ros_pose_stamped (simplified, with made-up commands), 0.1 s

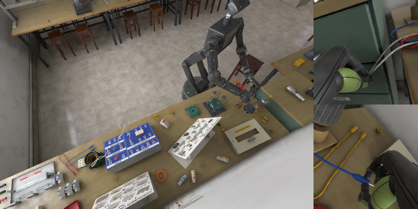R 642 -356 815, 2 1 -100, 100 3 2, 0, tips 18 35 106, 20 56 107, 6 45 63, -10 43 56, -22 42 51. L 567 -17 739, 35 -38 -85, -93 -8 -35, 0, tips 14 -41 126, 17 -50 125, 6 -44 73, -10 -40 66, -21 -39 59. Base. Camera 534 -1341 2018, -39 33 -86, 70 72 -4
right_pose: {position: {x: 0.6418, y: -0.3557, z: 0.8146}, orientation: {x: 0.697, y: 0.717, z: 0.011, w: 0.002}}
right_gripper: {position: 0.0000}
right_thumb: {thumb_x: 0.0178, thumb_y: 0.0355, thumb_z: 0.1059}
right_index: {index_x: 0.0196, index_y: 0.0556, index_z: 0.1072}
right_middle: {middle_x: 0.0063, middle_y: 0.0445, middle_z: 0.0630}
right_ring: {ring_x: -0.0104, ring_y: 0.0430, ring_z: 0.0560}
right_little: {little_x: -0.0217, little_y: 0.0416, little_z: 0.0510}
left_pose: {position: {x: 0.5668, y: -0.0167, z: 0.7391}, orientation: {x: 0.685, y: -0.677, z: 0.269, w: 0.013}}
left_gripper: {position: 0.0000}
left_thumb: {thumb_x: 0.0144, thumb_y: -0.0412, thumb_z: 0.1258}
left_index: {index_x: 0.0167, index_y: -0.0504, index_z: 0.1253}
left_middle: {middle_x: 0.0062, middle_y: -0.0438, middle_z: 0.0735}
left_ring: {ring_x: -0.0096, ring_y: -0.0400, ring_z: 0.0656}
left_little: {little_x: -0.0210, little_y: -0.0389, little_z: 0.0593}
base: {forward: 0.0000, left: 0.0000, turn_left: 0.000}

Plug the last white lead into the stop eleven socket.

right_pose: {position: {x: 0.6416, y: -0.3558, z: 0.8147}, orientation: {x: 0.697, y: 0.717, z: 0.010, w: 0.001}}
right_thumb: {thumb_x: 0.0189, thumb_y: 0.0463, thumb_z: 0.1005}
right_index: {index_x: 0.0206, index_y: 0.0463, index_z: 0.1016}
right_middle: {middle_x: 0.0063, middle_y: 0.0444, middle_z: 0.0628}
right_ring: {ring_x: -0.0098, ring_y: 0.0433, ring_z: 0.0557}
right_little: {little_x: -0.0210, little_y: 0.0408, little_z: 0.0518}
left_pose: {position: {x: 0.5667, y: -0.0168, z: 0.7391}, orientation: {x: 0.685, y: -0.677, z: 0.269, w: 0.013}}
left_thumb: {thumb_x: 0.0175, thumb_y: -0.0672, thumb_z: 0.1158}
left_index: {index_x: 0.0216, index_y: -0.0278, index_z: 0.1144}
left_middle: {middle_x: 0.0062, middle_y: -0.0437, middle_z: 0.0710}
left_ring: {ring_x: -0.0096, ring_y: -0.0400, ring_z: 0.0631}
left_little: {little_x: -0.0209, little_y: -0.0388, little_z: 0.0569}
base: {forward: 0.0002, left: -0.0002, turn_left: 0.000}
